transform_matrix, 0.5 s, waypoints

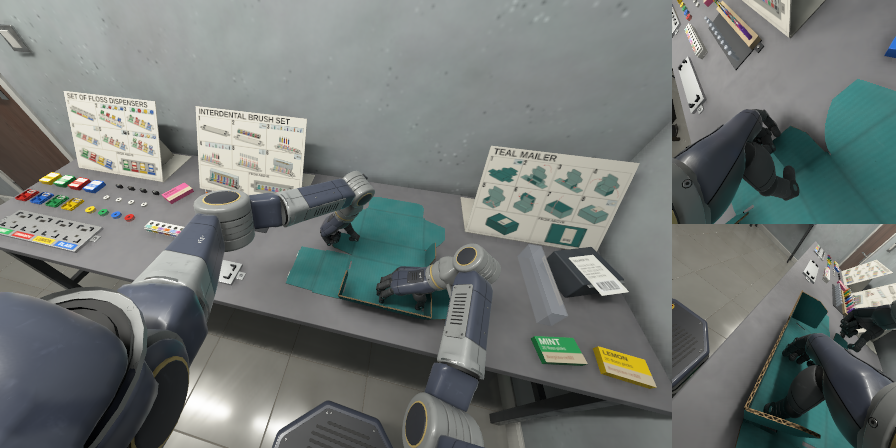R 444 -49 16, 1 1 -100, -6 100 1, 80, tips 15 -2 124, 21 93 125, 5 93 124, -12 94 122, -27 93 108. L 589 151 29, -1 -35 -94, -4 -94 35, 32, tips 16 -15 107, 16 -80 109, 6 -44 74, -10 -40 66, -21 -39 60. Base. Camera 105 25 662, 64 20 -74, 30 -96 0
right matrix: -0.998 -0.057 0.012 0.444 -0.056 0.998 0.010 -0.049 -0.013 0.009 -1.000 0.016; gripper: 0.080; thumb: 0.015 -0.002 0.124; index: 0.021 0.093 0.125; middle: 0.005 0.093 0.124; ring: -0.012 0.094 0.122; little: -0.027 0.093 0.108
left matrix: 0.999 -0.040 -0.012 0.589 -0.042 -0.937 -0.347 0.151 0.003 0.347 -0.938 0.029; gripper: 0.032; thumb: 0.016 -0.015 0.107; index: 0.016 -0.080 0.109; middle: 0.006 -0.044 0.074; ring: -0.010 -0.040 0.066; little: -0.021 -0.039 0.060
base: 0.000 0.000 0.000

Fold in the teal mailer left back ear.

right matrix: -0.998 -0.056 0.003 0.442 -0.056 0.998 -0.004 -0.051 -0.003 -0.004 -1.000 0.002; gripper: 0.077; thumb: 0.015 0.001 0.125; index: 0.021 0.093 0.126; middle: 0.004 0.093 0.125; little: -0.028 0.095 0.107
left matrix: 0.999 -0.039 -0.012 0.590 -0.041 -0.951 -0.306 0.126 0.001 0.306 -0.952 0.052; gripper: 0.030; thumb: 0.015 -0.015 0.108; index: 0.016 -0.075 0.107; ring: -0.010 -0.041 0.065
